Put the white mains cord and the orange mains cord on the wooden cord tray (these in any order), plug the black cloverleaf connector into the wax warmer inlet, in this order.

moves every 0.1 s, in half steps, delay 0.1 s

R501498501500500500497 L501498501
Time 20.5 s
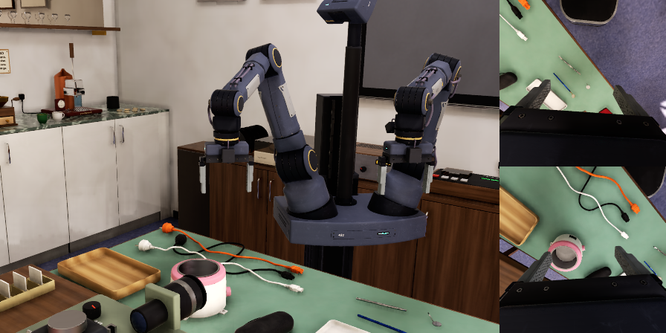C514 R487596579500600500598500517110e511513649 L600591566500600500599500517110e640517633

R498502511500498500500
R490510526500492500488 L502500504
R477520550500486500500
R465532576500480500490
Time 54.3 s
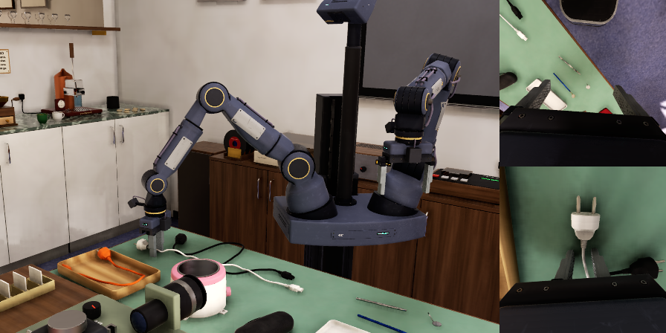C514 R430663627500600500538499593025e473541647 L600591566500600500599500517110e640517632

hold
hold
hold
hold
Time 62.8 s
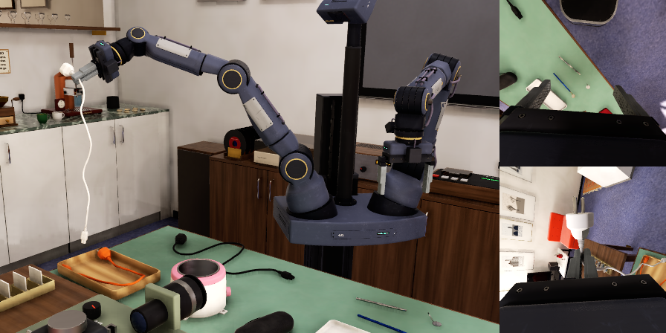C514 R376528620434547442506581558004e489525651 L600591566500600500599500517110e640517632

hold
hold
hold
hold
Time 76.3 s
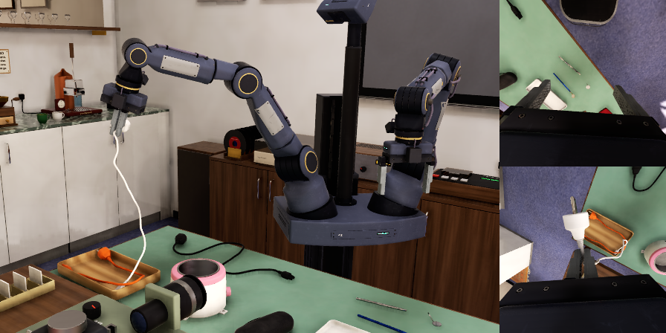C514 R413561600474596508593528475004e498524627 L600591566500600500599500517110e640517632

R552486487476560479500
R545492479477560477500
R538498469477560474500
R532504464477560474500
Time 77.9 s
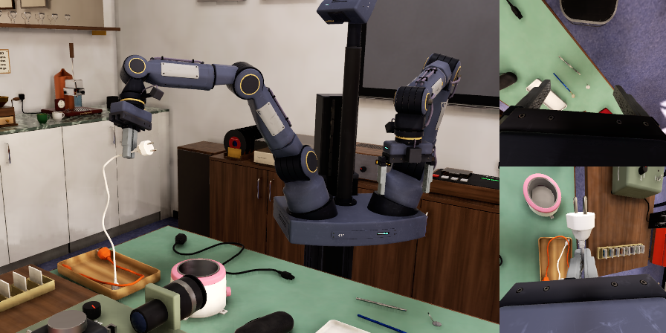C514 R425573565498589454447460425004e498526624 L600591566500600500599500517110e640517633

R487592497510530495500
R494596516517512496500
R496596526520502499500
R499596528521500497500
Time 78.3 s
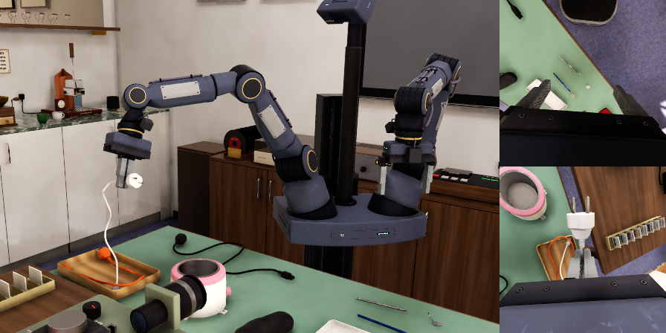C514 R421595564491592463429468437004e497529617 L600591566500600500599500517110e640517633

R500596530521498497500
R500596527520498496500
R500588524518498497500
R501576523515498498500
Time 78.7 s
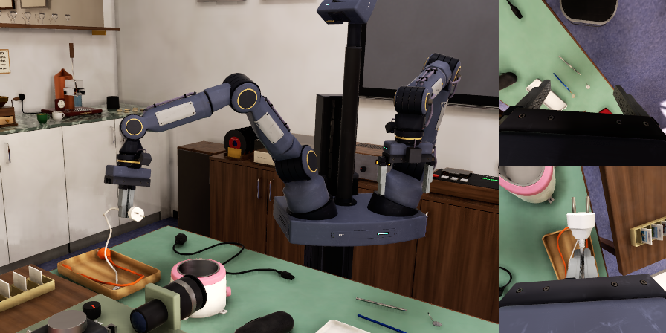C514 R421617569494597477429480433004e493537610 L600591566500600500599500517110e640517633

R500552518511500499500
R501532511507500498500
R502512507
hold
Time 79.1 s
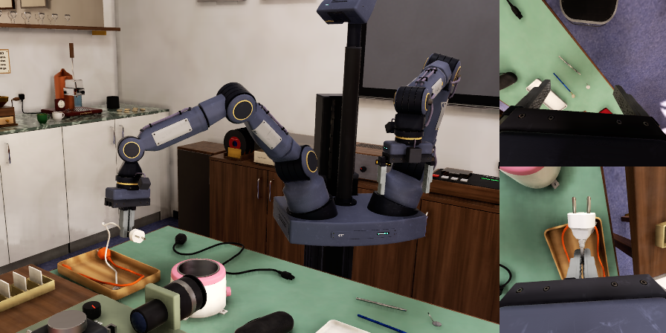C514 R421628573496599485429486431004e492540607 L600591566500600500599500517110e640517633

hold
hold
R500504500501492501500
R497514500503482503500
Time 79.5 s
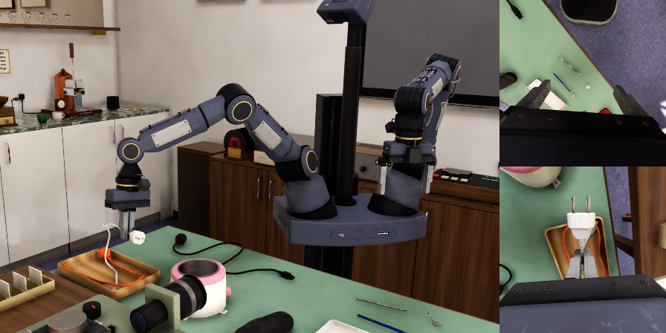C514 R421628573496599485430486430004e491541607 L600591566500600500599500517110e640517633

R492528501503466503500
R486540501506452502500
R482552503507448504500
R482560505510454504500
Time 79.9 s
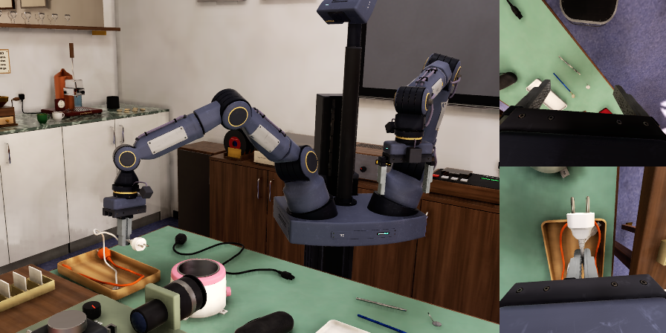C514 R418635572498599488453488413004e486548606 L600591566500600500599500517110e640517633

R485560511509476502500
R490556518507502501500
R493550523507526498500e490540481
R494544524505540497500
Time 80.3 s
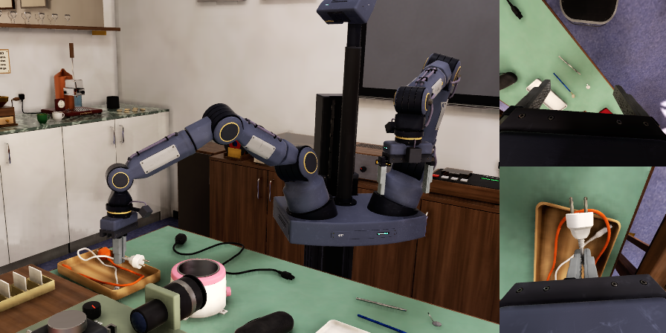C514 R415647574498600494465493406004e483555603 L600591566500600500599500517110e640517633

R496544523505546497500
R496542526504544498500
R498532520504536498500
R498520514503524500500
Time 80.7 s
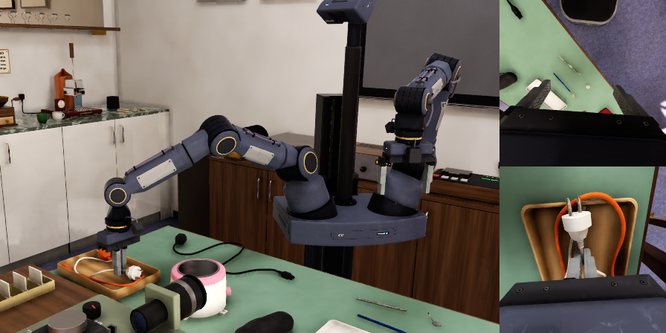C514 R414658579499600499438498422004e481563600 L600591566500600500599500517110e640517633

R501510508503512500500
R500502506500504500500
hold
hold
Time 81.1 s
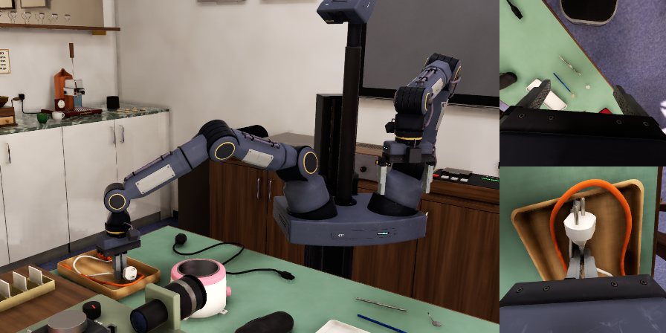C514 R413661581500600500429500430004e480565600 L600591566500600500599500517110e640517633

hold
R501498501500500500518
hold
hold
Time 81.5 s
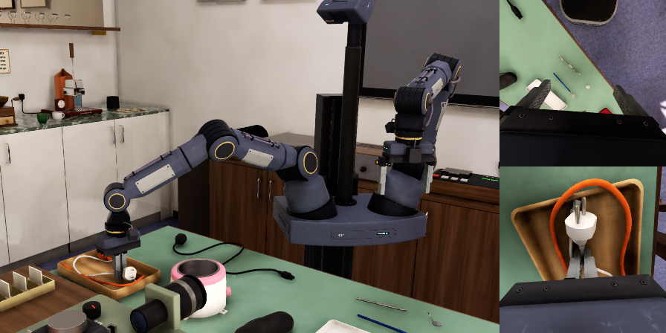C514 R413660581500600500429500430006e480565600 L600591566500600500599500517110e640517633

hold
hold
hold
hold
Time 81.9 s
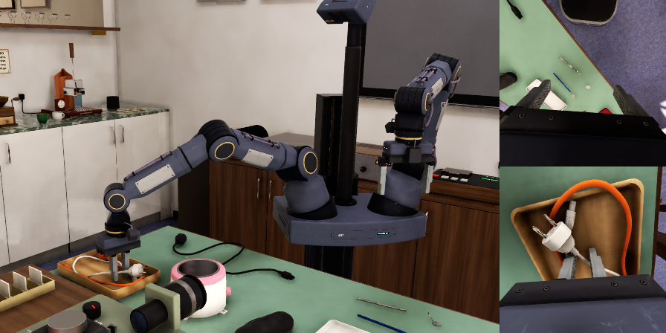C514 R413661581500600500429500430022e480565600 L600591566500600500599500517110e640517633

R501480501
R501460501
R503436503
R504414504500498500500
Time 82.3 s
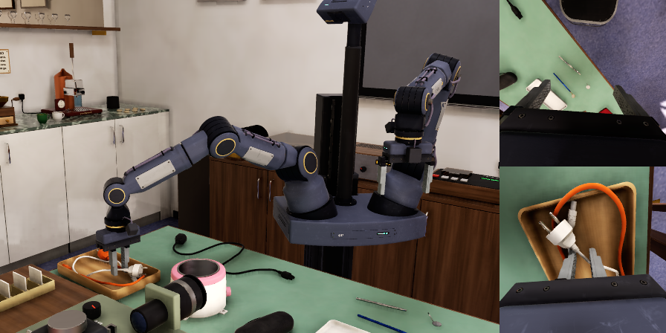C514 R413653581500600500429500430022e482560601 L600591566500600500599500517110e640517633

R510400504500492500500
R524400506500480500506
R557428511500454500500
R588468519501428499511
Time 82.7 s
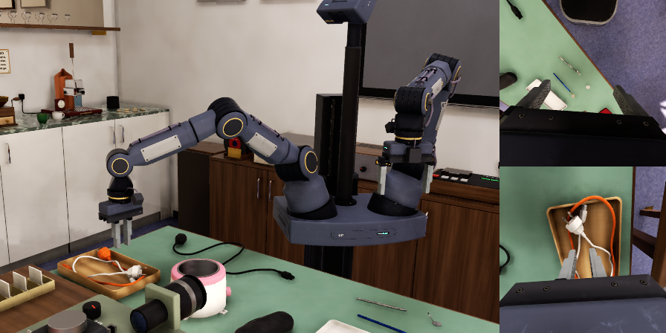C514 R419634582499600500443499418023e489545605 L600591566500600500599500517110e640517633

R603490522501412499500
R605500523500410500505
R608506523500410500500
R608506523500410500504
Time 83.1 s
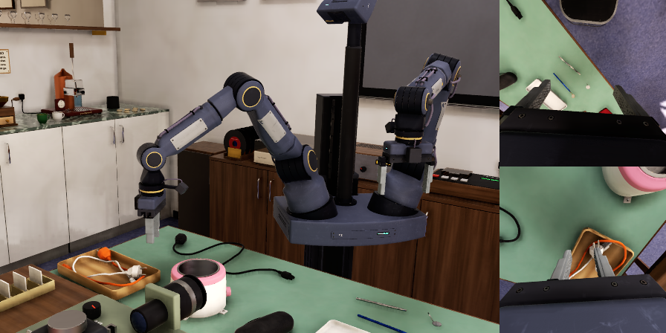C514 R439634586500600499497499400038e497532612 L600591566500600500599500517110e640517633

R607506520496410502500
R605504521493412502500
R607504520490408502500
R606504519487412502504
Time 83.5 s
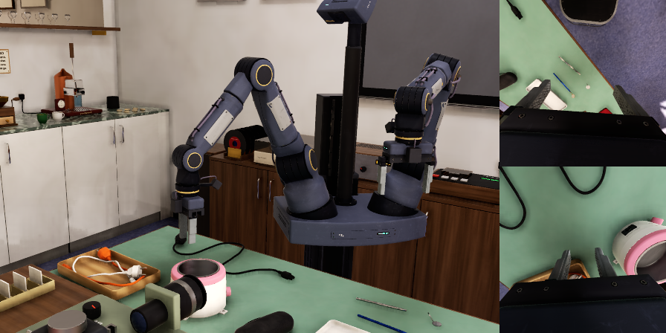C514 R465635590499600494568496427042e505519629 L600591566500600500599500517110e640517632

R609506519485410502500
R609504519482412503500
R607504518479414500500
R606504516477414499500
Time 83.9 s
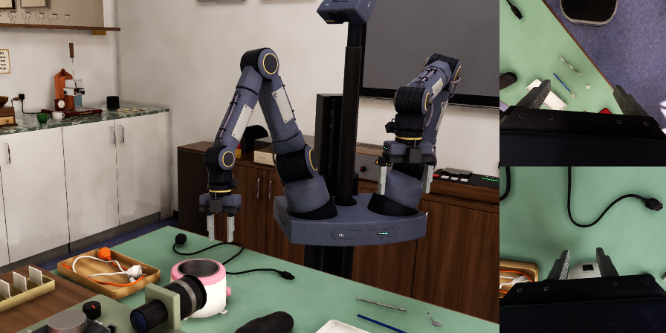C514 R488637594506598482599492485046e509515642 L600591566500600500599500517110e640517632

R609504519474412499500
R612504519473412500500
R609506519474414499500
R604514515476420497500
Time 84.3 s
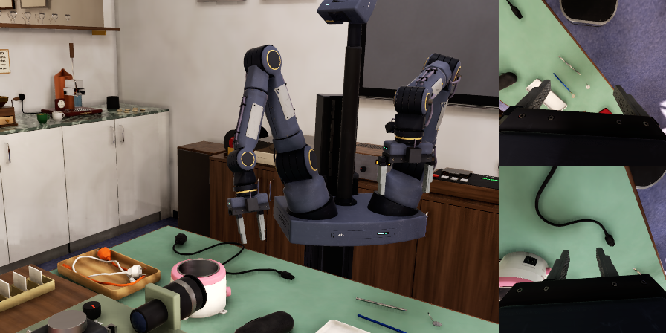C514 R509638597519594473590494542046e510514647 L600591566500600500599500517110e640517632

R582536501480444498500
R559556491489468501500
R535556488497486500500
R519542490499494499500
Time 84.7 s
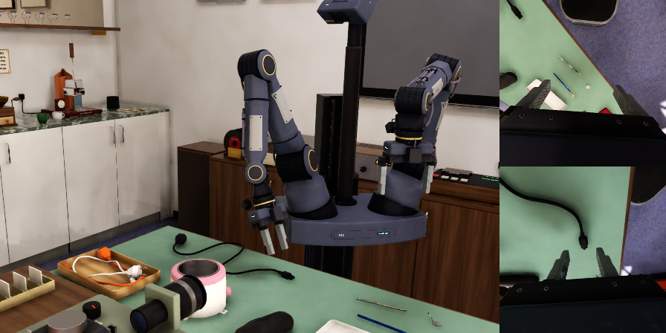C514 R525647596530591471570500572046e506517637 L600591566500600500599500517110e640517632

R508520494e466524478
R503506500e484510497
Re497502500
hold
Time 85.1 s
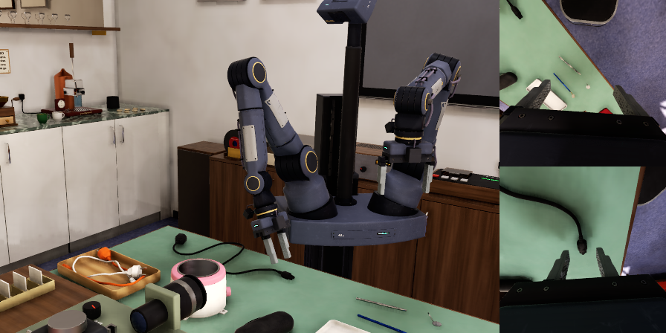C514 R526651595531591471569500573046e499522630 L600591566500600500599500517110e640518633

R501498499500500500497
R504506496
R507516495
R504514498e467522495
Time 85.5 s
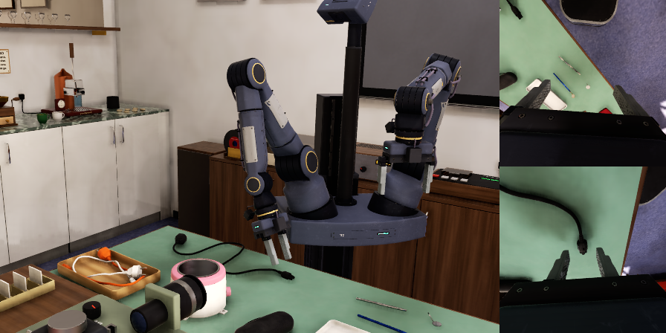C514 R527653594531591471569500573043e497524628 L600591566500600500599500517110e640518632

Re468514512
Re473512519
R503498503e477510520
Re480510517
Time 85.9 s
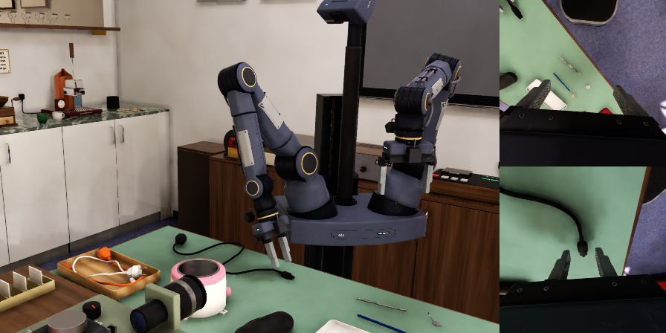C514 R527654594531591471569500573043e491527631 L600591566500600500599500517110e640517632

hold
Re488506508
hold
hold
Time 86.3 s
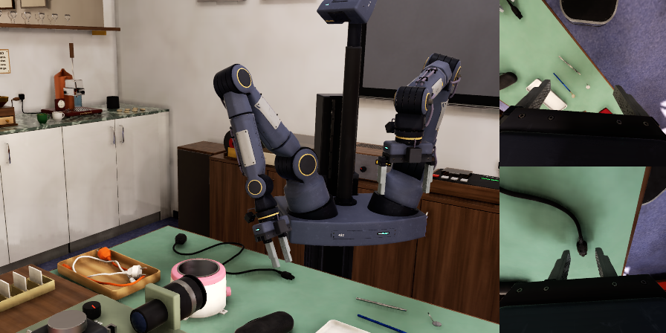C514 R527654594531591471569500573043e489528633 L600591566500600500599500517110e640517632

Re493504505
hold
R501498501500500500497
R505510497
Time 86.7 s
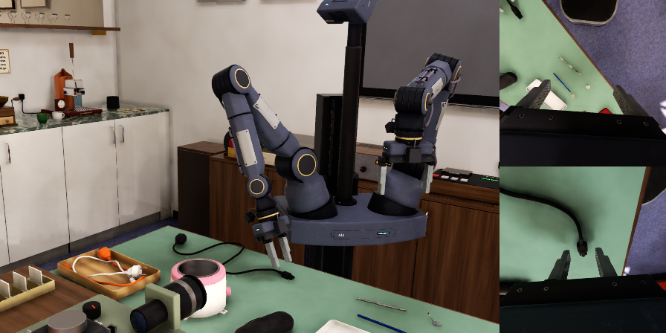C514 R527654594531591471569500573043e487529633 L600591566500600500599500517110e640517632

R511528491499500501495e451550486
R512534489e449558479
R511526488e462548480
R508516494
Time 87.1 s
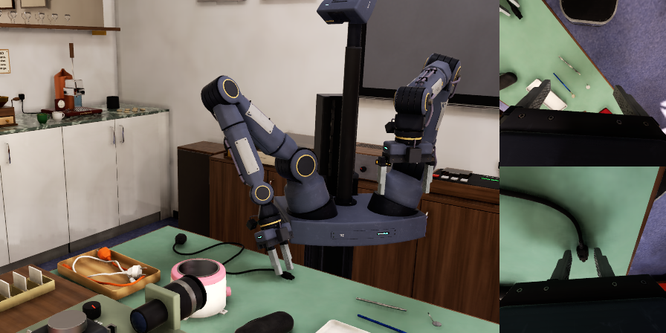C514 R529660592531591471569500573038e480537631 L600591566500600500599500517110e640518632

R503506500
hold
R501498501500498500462
hold
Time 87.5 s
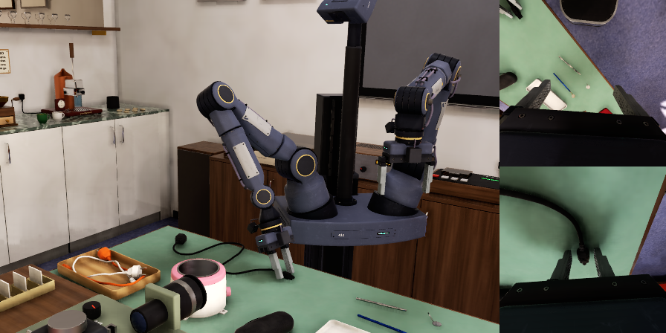C514 R529661591531591471568500573038e477541629 L600591566500600500599500517110e640517632

hold
hold
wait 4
R500500503
hold
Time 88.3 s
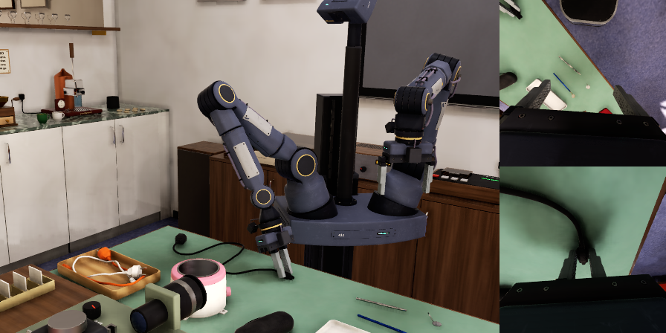C514 R529661591531591471568500573021e477541629 L600591566500600500599500517110e640517632

hold
R496486502
R489472501500502500500
R476454497500512500500
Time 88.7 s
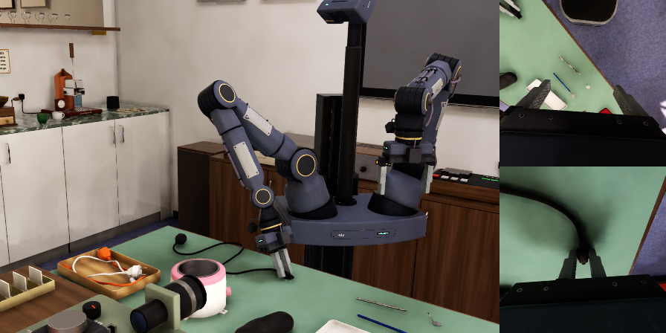C514 R528659591531591471568500573021e481536630 L600591566500600500599500517110e640517632

R456444493500524500500
R440462489500540500500
R429488490500556500500
R420500491500564500500
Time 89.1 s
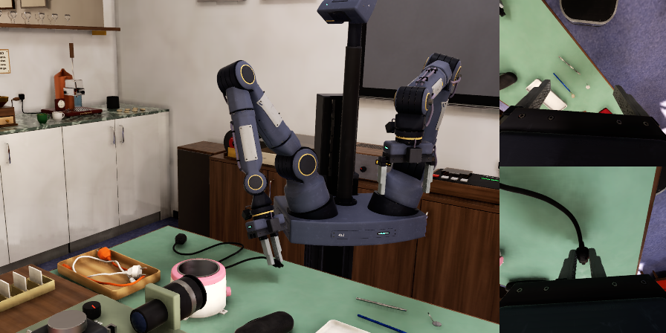C514 R520651589525591466580500560021e491526636 L600591566500600500599500517110e640517632

R420502491499564501500e450532557
R422504492499566501500e449538554
R422504492500566500500e460534542
R422502492500566500500
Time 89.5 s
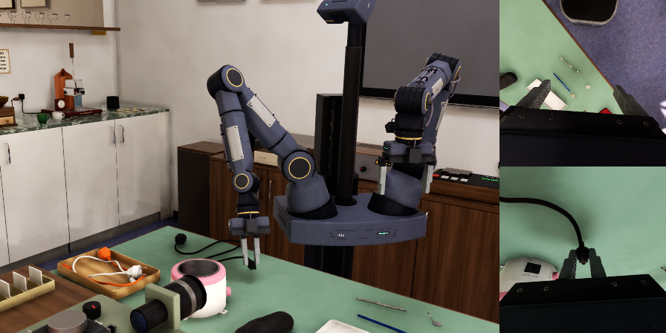C514 R500652587504591458600500509021e480533649 L600591566500600500599500517110e640517632

R423504490499564501500
R438508480500548503500
R451514468501530501500e471534482
R473512468500514500500e476530482
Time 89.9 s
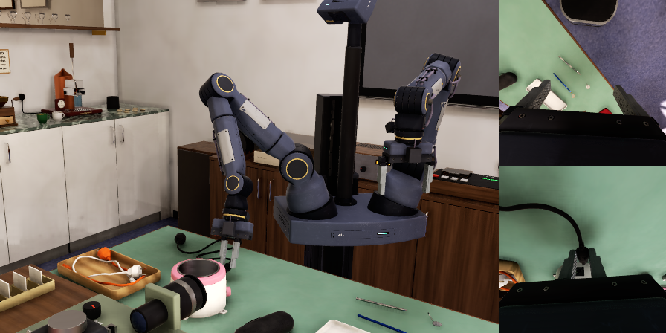C514 R486653584487591460595500470021e476537650 L600591566500600500599500517110e640517632

R487508475
R495504488
R498500496
hold
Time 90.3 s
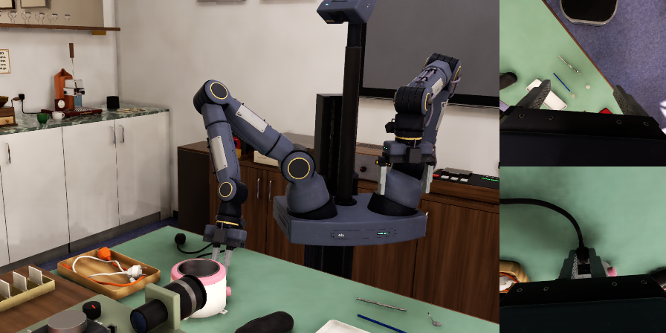C514 R482656578485591461593500464021e472542647 L600591566500600500599500517110e640517632

hold
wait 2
R499498492
R497496482500498503500
R494496479
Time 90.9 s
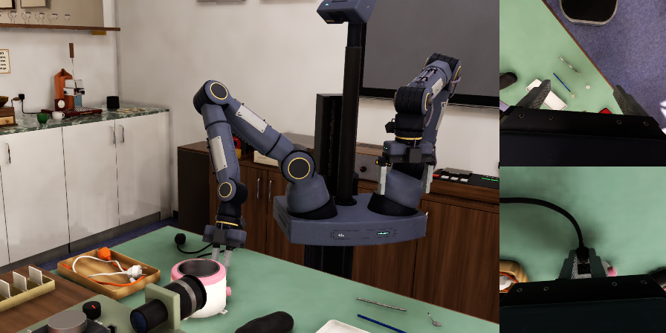C514 R481656577485591461593500464021e472542646 L600591566500600500599500517110e640517632

R494498479
R496498480
R495498485
R494496486
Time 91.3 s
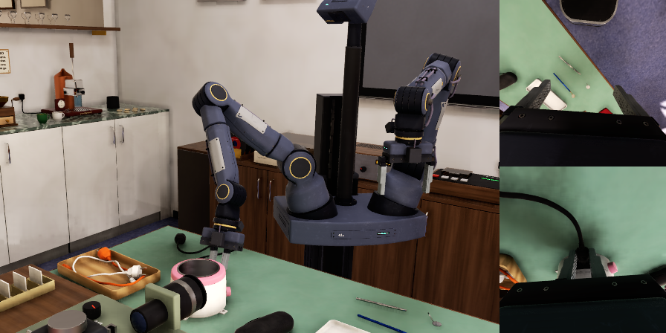C514 R480656572485591461594501465021e472543643 L600591566500600500599500517110e640517632

R492496479
R493498475
R493496478
R492496476e493512496
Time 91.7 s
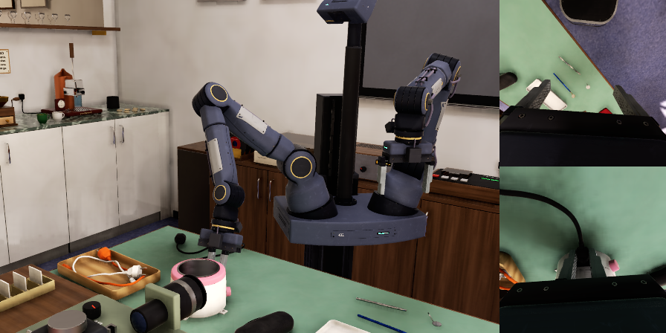C514 R479656570485592463594501465021e472543640 L600590567500600500599500517110e640517632

R491496474
hold
hold
hold
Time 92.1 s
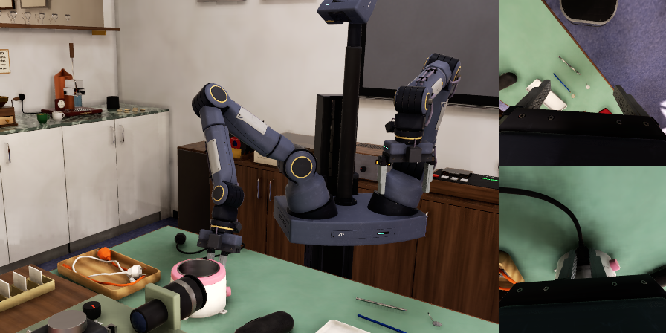C514 R479656569485592464594501465021e472544640 L600590567500600500599500517110e640518632

hold
R498494490
R500494497
R504494504
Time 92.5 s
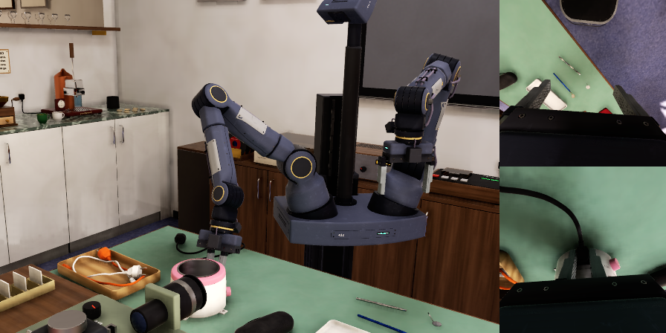C514 R478656569485592463594501465021e472544640 L600591566500600500599500517110e640518632

R505494510
R506494511
hold
hold
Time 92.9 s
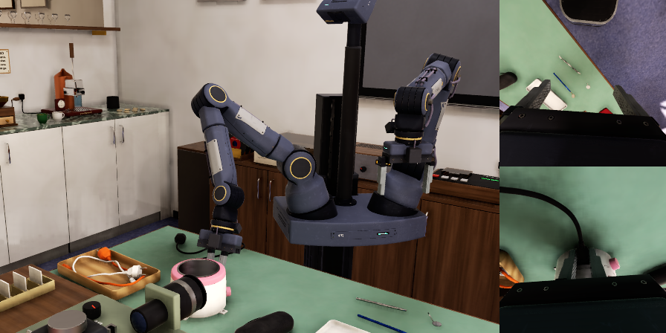C514 R478656569484591461594501465021e471544641 L600591566500600500599500517110e640517633

hold
R503496505
R503496503501500499517
R501496501
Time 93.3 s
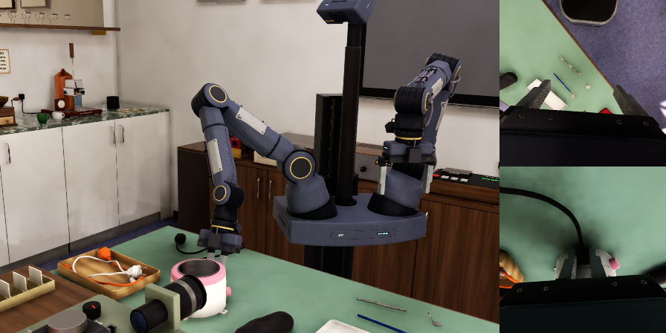C514 R478656569484591461594501465021e471544641 L600591566500600500599500517110e640517633

hold
hold
R503498503
hold
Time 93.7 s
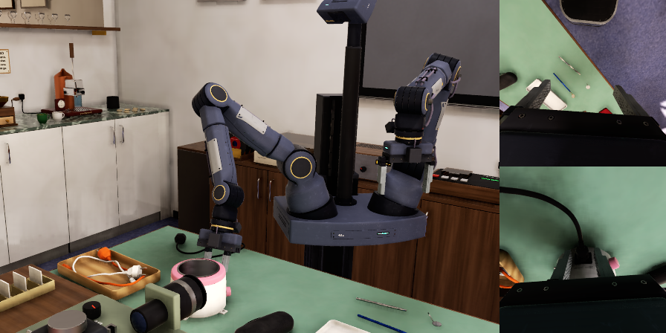C514 R479656569485591461594501465038e472543641 L600591566500600500599500517110e640517633

hold
R502486507
R505472512
R508456521e534456519
R511444526500500500512e548442527
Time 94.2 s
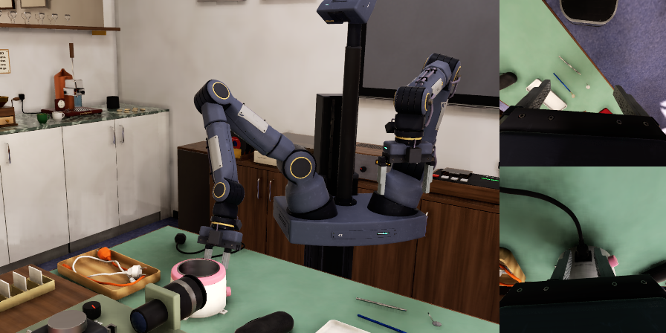C514 R479652570485591461594501465038e476537643 L600591566500600500599500517110e640517632

R513432536
R515428540500500500527
R513444533
R510464522
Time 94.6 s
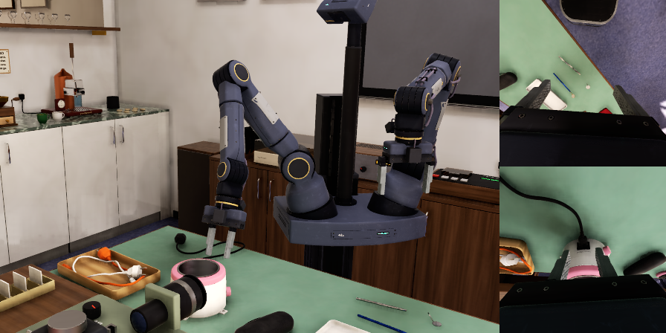C514 R482638578484591461594501465058e494522650 L600591566500600500599500517110e640517632

R508472518
R507472517
R507474517e559472496
R508482512500498500505e553476488
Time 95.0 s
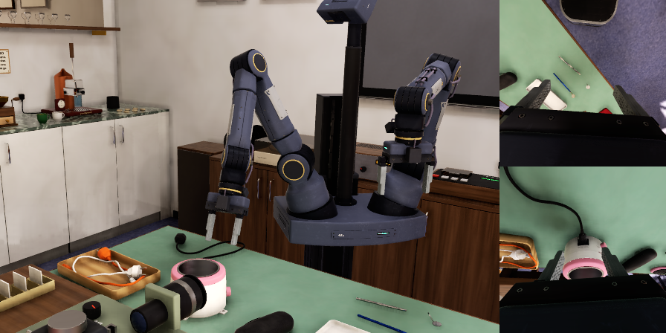C514 R483631581485591461594501465065e505516651 L600591566500600500599500517110e640517632

hold
R500498503500500500500
R500498503
hold
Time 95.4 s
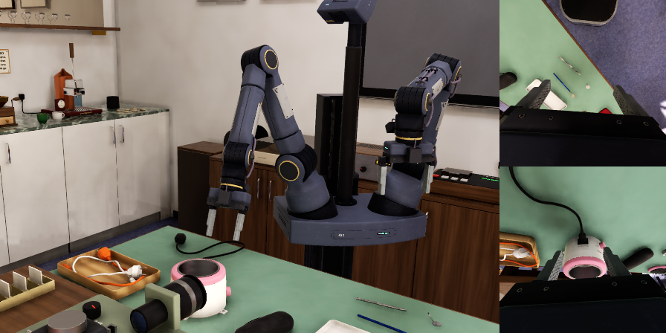C514 R484630582485591461594501465070e508514650 L600591566500600500599500517110e640517632

hold
R501498501
hold
hold
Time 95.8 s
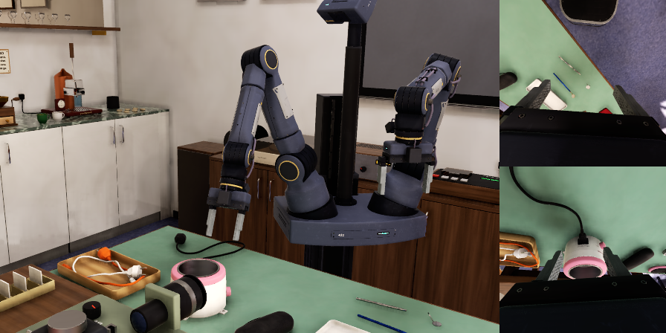C514 R484630582485591461594501465070e508514650 L600591566500600500599500517110e640517632

hold
hold
hold
hold
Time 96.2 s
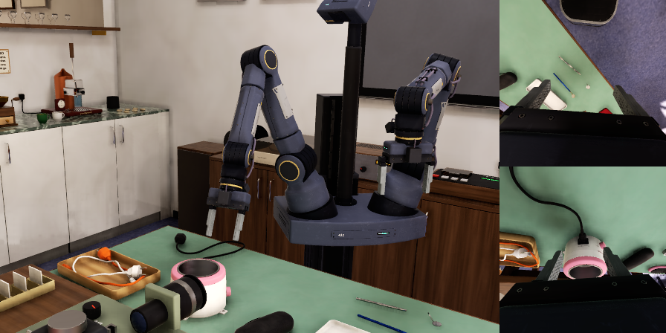C514 R484630582485591461594501465070e508514650 L600591566500600500599500517110e640517632

hold
hold
hold
hold
